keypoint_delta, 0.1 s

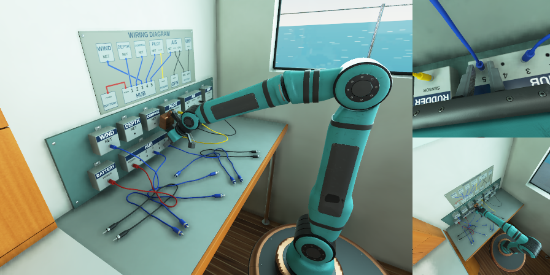R -198 463 896, -61 70 36, -51 0 -86, 24. Camera 531, -2 44 90, 100 4 0

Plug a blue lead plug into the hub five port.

R500500500502501504497500496
